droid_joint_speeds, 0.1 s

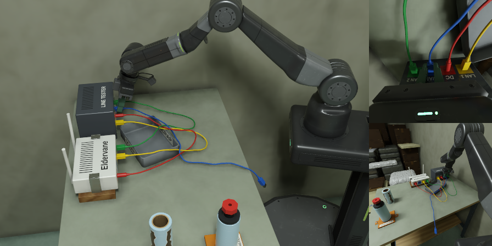R joints -4 65 49 7 48 -19, 809 9 56, 30 11 -95, -33 94 0, 14. Torso joints 480. Base. Camera 345 1195 939, 14 -78 -61, -98 -18 0

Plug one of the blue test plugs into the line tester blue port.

[0.00, 0.00, 0.00, 0.00, 0.00, 0.00, 1.00, 0.000, 0.000, 0.000, 0.00]
